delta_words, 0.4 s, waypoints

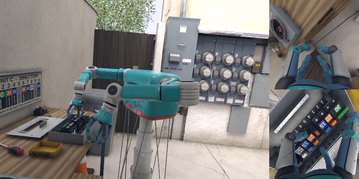R -374 421 1141, -4 95 -32, -100 -2 5, 50, tips 0 -32 123, 95 0 110, 0 32 123, -87 0 115. L -136 337 673, -32 90 -28, 0 29 96, 27, tips 0 21 123, 21 0 123, 0 -20 123, -21 0 123. Base. Camera 521, 1 17 99, 100 -9 0

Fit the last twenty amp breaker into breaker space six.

R right 1 up 43 away 2 tipaway 0 close 1t500500500i499500500m500500500r488500491 L right 0 open 1t500501499i500500500m500500500r500500500 B500500500
